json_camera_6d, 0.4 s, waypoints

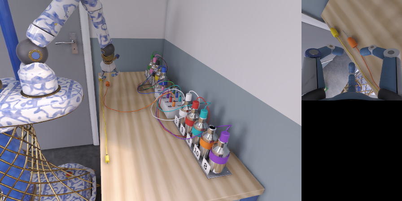R -283 -170 1267, -19 44 88, 40 85 -34, 44, tips 0 -30 133, 25 15 132, -26 15 132. Base. Camera 559, 6 -88 -47
{"arm": {"position": [-0.283, -0.170, 1.267], "rotation": [0.896, -0.286, 0.341, 0.402, 0.849, -0.343], "gripper": 0.044, "thumb": [0.000, -0.030, 0.133], "index": [0.025, 0.015, 0.132], "middle": [-0.026, 0.015, 0.132]}, "base": [0.000, 0.000, 0.000]}

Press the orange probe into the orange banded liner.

{"arm": {"position": [-0.297, -0.133, 1.305], "rotation": [0.965, -0.075, 0.251, 0.161, 0.927, -0.340], "gripper": 0.044, "thumb": [0.000, -0.030, 0.133], "index": [0.025, 0.015, 0.132], "middle": [-0.026, 0.015, 0.132]}, "base": [0.000, 0.000, 0.000]}
